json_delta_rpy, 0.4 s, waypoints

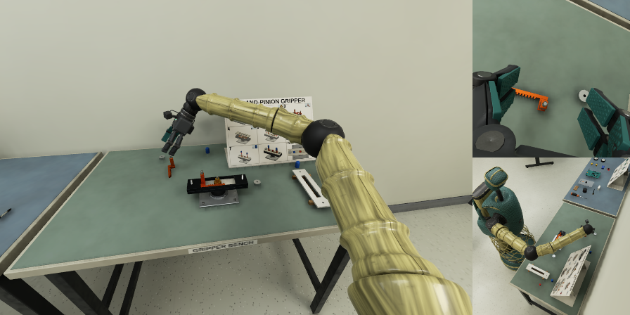R 887 87 110, -6 62 -79, 100 8 0, 90. Head -14 32. Camera 138 -22 488, 82 -21 -53, -24 -97 0

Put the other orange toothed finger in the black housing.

{"arm": {"position": {"x": 0.1, "y": 1.5, "z": -4.5}, "rotation": {"roll": -0.2, "pitch": -0.2, "yaw": -0.2}}}
